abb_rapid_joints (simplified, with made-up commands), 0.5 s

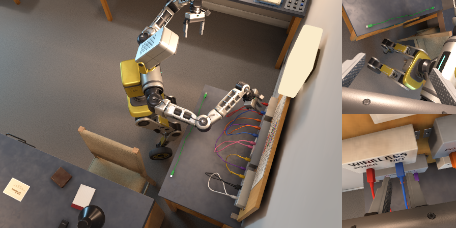R joints 89 40 -77 75 53 -85 63, 643 -317 246, 51 -31 -80, -51 -86 1, 26. L joints 106 43 -56 94 136 -107 14, 337 130 465, -20 -53 -82, -84 -34 43, 110. Torso joints 386. Base. Camera 133 -1011 1823, 0 43 -90, 98 -15 -8
T_ROB_R: MoveAbsJ [88.6,39.5,-77.0,74.7,52.5,-85.3,63.0], v10, fine, tool0;
T_ROB_R: g_MoveTo 25.8;
T_ROB_L: MoveAbsJ [106.0,43.1,-55.6,93.6,136.4,-106.7,13.9], v10, fine, tool0;
T_ROB_L: g_MoveTo 110.0;
Set_torso [386.5];
Set_base [0.0,0.0,0.0];

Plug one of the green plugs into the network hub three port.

T_ROB_R: MoveAbsJ [87.7,46.4,-77.4,104.3,56.6,-90.7,61.4], v300, fine, tool0;
T_ROB_L: MoveAbsJ [106.0,43.2,-55.7,93.7,136.3,-106.6,13.8], v10, fine, tool0;
